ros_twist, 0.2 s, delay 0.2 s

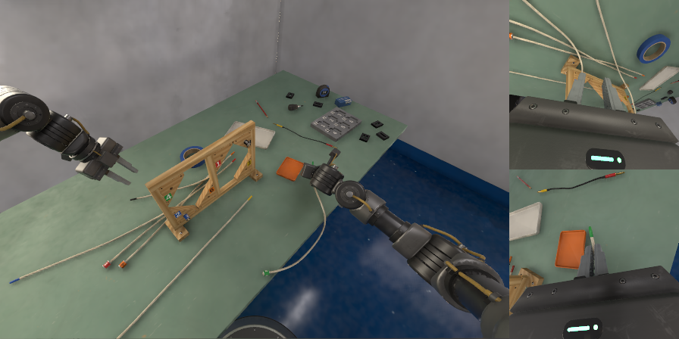R 667 -226 77, 73 -8 -68, -25 -96 -16, 4. L 545 380 200, 10 -38 -92, 92 -32 24, 32. Base. Head 0 50. Camera 128 0 725, 64 0 -77, 0 -100 0

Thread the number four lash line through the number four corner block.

right_twist: {linear: {x: -0.114, y: 0.205, z: 0.085}, angular: {x: 0.21, y: -0.04, z: 0.55}}
right_gripper: {position: 0.000}
left_twist: {linear: {x: -0.008, y: -0.105, z: 0.043}, angular: {x: -0.22, y: -0.23, z: -0.61}}
left_gripper: {position: 0.032}
cmd_vel: {linear: {x: 0.000, y: 0.000}, angular: {z: 0.00}}
head: {pan: 0.00, tilt: 0.00}
